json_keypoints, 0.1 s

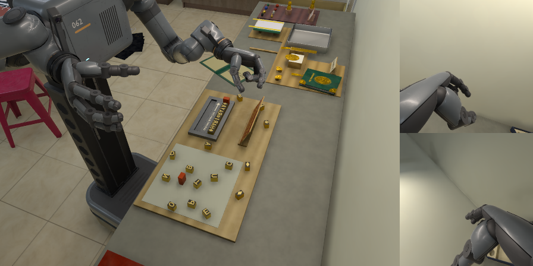R 514 -279 522, 89 43 -12, 44 -90 4, 96, tips 17 -13 122, 29 106 123, 6 107 125, -18 107 121. L 606 75 321, 54 -69 -48, -83 -54 -15, 19, tips 17 -21 123, 26 -70 125, 6 -44 75, -13 -40 66. Camera 864 -556 849, -39 56 -73, 85 53 -5
{"right": {"points": [407.0, -330.5, 536.7, 489.0, -226.9, 519.6, 539.6, -331.2, 523.9], "thumb": [16.8, -12.7, 121.9], "index": [29.1, 106.0, 123.5], "middle": [5.6, 107.0, 124.6], "ring": [-18.0, 106.8, 121.1]}, "left": {"points": [542.2, 158.5, 378.7, 590.0, 64.8, 317.7, 622.7, 86.0, 323.5], "thumb": [16.9, -21.1, 123.3], "index": [25.7, -70.3, 124.6], "middle": [5.6, -43.9, 75.0], "ring": [-13.1, -40.4, 66.4]}}

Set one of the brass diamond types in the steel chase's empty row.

{"right": {"points": [407.1, -330.3, 537.0, 489.1, -226.6, 519.9, 539.7, -330.9, 524.2]}, "left": {"points": [564.5, 123.6, 370.7, 595.9, 38.9, 289.3, 631.7, 51.7, 299.3], "thumb": [17.0, -21.2, 123.3], "index": [25.4, -70.5, 124.7], "middle": [5.6, -43.8, 75.4], "ring": [-13.2, -40.5, 66.5]}}
